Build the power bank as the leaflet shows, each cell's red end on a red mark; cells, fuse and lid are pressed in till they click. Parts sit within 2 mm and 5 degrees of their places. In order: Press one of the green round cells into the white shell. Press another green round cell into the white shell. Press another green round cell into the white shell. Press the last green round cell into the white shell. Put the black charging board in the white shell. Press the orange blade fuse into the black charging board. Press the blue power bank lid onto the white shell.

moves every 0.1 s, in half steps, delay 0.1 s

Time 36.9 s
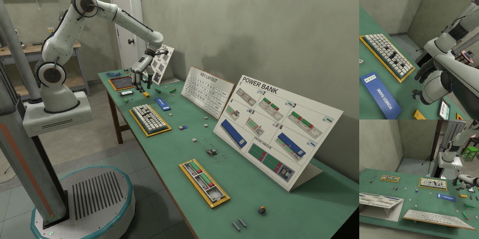C530 R444612542500600500427500431032t521540677i534593678m509593678r486557594l470555585e392498515

R498500500500500500500
hold
hold
hold
R480498504500502500500
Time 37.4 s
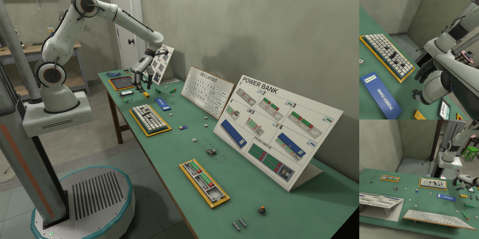C530 R444612542500600500427500431032t521540677i534593678m509593678r486557594l470555585e392499515

R457498510500506500500
R432498518500508500500
R415498524500510500500
R399498528500512500500
R392502530502512502500
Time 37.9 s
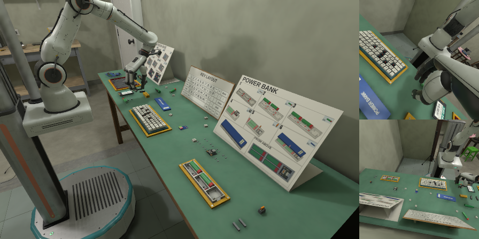C530 R431612546500600500424500435032t521540677i534593678m509593678r486557594l470555585e386495515

R397518527502512502500
R411538524502512502500
R442552515
R472558505
R492548499503502504500
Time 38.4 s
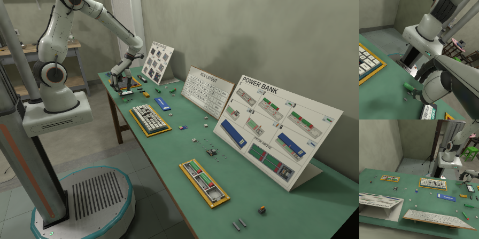C530 R407620552502600499418501443032t521540677i534593678m509593678r486557594l470555585e377491516

R500530498
R500514498502500502500
hold
R500498498
hold
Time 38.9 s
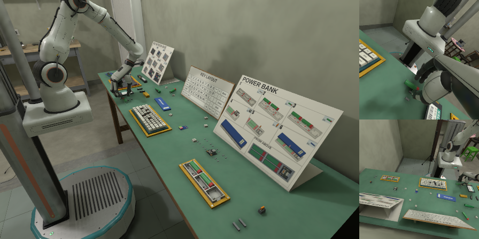C530 R406628553500600500417500444032t521540677i534593678m509593678r486557594l470555585e380494519

hold
hold
R499500496
R501504492
R502506489500502500500
R502504489
